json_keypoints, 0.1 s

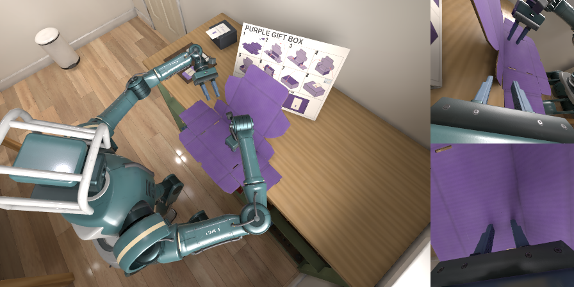R 502 -93 856, 0 13 -99, 100 0 0, 36. L 576 159 896, -24 -80 -55, -96 12 25, 40. Base. Camera 239 -406 1698, 21 41 -89, 77 -63 -11
{"right": {"points": [502.5, -108.6, 974.9, 474.5, -93.2, 855.9, 530.3, -93.1, 855.9]}, "left": {"points": [605.2, 255.3, 962.1, 547.2, 162.9, 903.8, 605.0, 155.8, 888.6]}, "base": [0.0, 0.0, 0.000]}

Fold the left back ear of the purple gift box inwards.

{"right": {"points": [503.6, -109.3, 965.4, 474.9, -94.1, 846.5, 530.9, -93.9, 846.2]}, "left": {"points": [613.1, 256.0, 955.9, 581.5, 162.5, 887.0, 601.3, 160.0, 884.3]}, "base": [0.0, -0.3, 0.000]}
